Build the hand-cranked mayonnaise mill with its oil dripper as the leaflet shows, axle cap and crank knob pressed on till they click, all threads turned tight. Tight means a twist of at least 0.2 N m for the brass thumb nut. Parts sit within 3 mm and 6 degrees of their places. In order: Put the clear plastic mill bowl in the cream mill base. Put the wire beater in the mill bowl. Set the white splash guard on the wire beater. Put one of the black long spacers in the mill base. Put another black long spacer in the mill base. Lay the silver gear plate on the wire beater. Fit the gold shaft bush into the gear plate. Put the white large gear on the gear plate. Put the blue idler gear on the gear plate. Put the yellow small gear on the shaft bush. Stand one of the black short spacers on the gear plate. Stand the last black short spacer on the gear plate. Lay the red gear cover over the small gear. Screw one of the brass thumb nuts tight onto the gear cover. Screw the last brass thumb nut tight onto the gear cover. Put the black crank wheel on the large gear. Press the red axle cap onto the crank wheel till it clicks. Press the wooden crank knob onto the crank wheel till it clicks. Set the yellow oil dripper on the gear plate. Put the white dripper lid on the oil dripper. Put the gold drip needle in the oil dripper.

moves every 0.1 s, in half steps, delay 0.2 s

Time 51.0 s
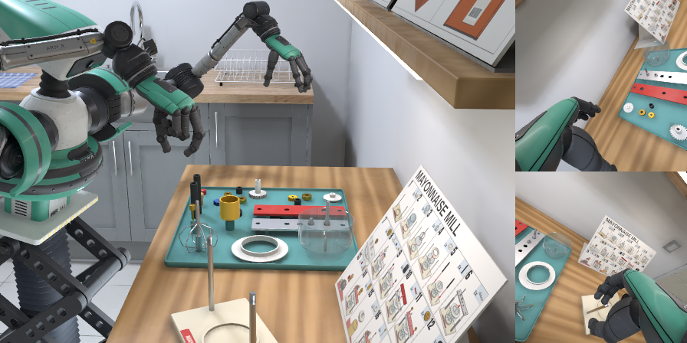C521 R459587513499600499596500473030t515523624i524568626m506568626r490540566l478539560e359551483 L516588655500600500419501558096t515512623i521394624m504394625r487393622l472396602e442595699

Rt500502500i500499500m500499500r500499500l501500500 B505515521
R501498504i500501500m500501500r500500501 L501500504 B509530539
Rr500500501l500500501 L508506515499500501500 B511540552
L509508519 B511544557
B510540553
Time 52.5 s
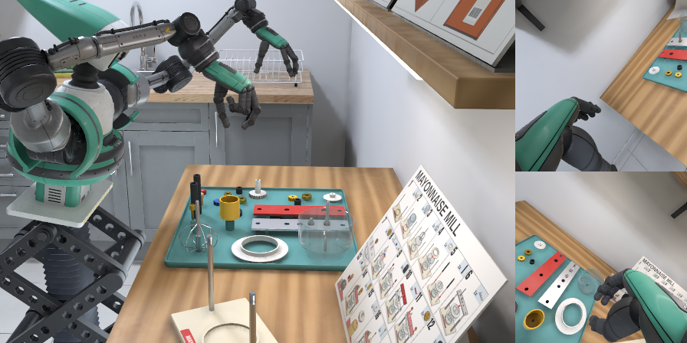C521 R485587557500600499600500493024t515528624i524566625m506567625r490540566l478539560e394551506 L512588707500600500408500540096t515512623i521394624m504394625r487393622l472396602e430595734

hold
hold
hold
hold
hold
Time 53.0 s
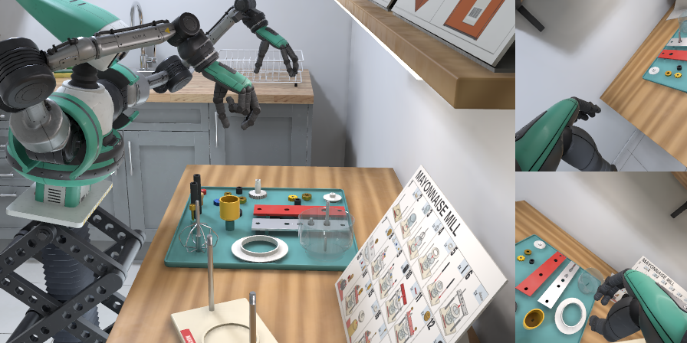C521 R485587556500600499600500493024t515528624i524566625m506567625r490540566l478539560e394551506 L512588706500600500408500540096t515512623i521394624m504394625r487393622l472396602e430595734

hold
R500496497501502499500
R502490487504504499500
R504482472510508496500
R505474455514512495500e478520482
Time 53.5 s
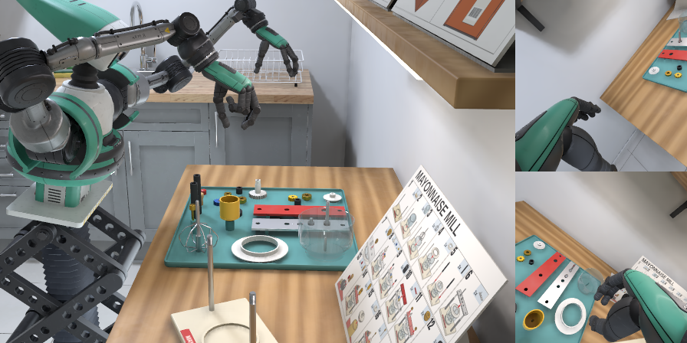C521 R485586556500600500600500492024t515528624i524566625m506567625r490540566l478539560e393551505 L512588707500600500408500540096t515512623i521394624m504394625r487393622l472396602e430595734

R506466438520516493500e471526477
R505462425525518491500e467534473
R503460414530522489500e466546466
R501464402536524489500e468558464
R500468392542524489500e471568464
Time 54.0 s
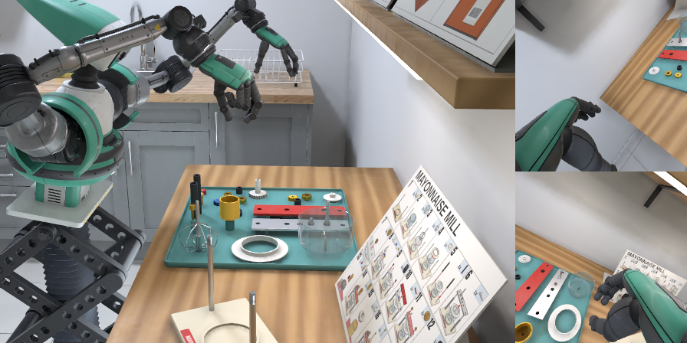C521 R487580544506599514598497482024t515528624i524566625m506567625r490540566l478539560e388557500 L512588707500600500408500540096t515512623i521394624m504394625r487393622l472396602e430595734

R500480387547522490500e476578465
R503490390552520489500e485590465
R507504397554516489500e497596470
R515520409557512492500e514600477
R528536426558506493500e531600480
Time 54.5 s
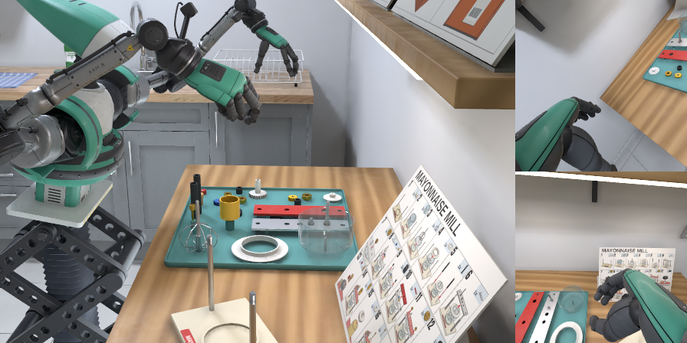C521 R487573519521585548592499461024t515528624i524566625m506567625r490540566l478539560e382575491 L512588707500600500408500540096t515512623i521394624m504394625r487393622l472396602e430595734

R544550450555500499500e549596491
R555562477548496505500
R561572502536494513500
R565578528526492520500e576550515
R568574549514488525500e581530521
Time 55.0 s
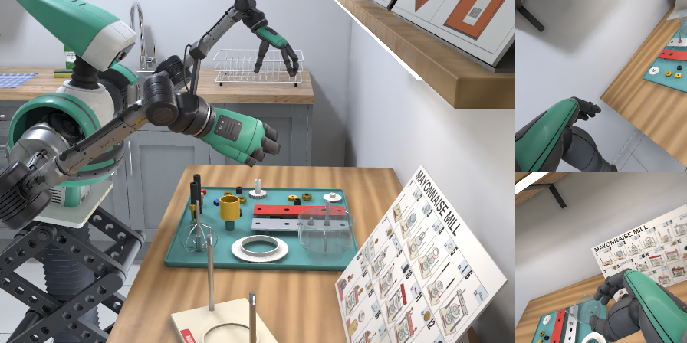C521 R497584504525550583591519462024t515528624i524566625m506567625r490540566l478539560e391600488 L512588706500600500408500540096t515512623i521394624m504394625r487393622l472396602e430595734

R569566567503484524500e586516527
R576556585493482519500e596506535
R588544598484478509500e602494545
R598532609472472496500e609482558
R601518616460470485500e607468568
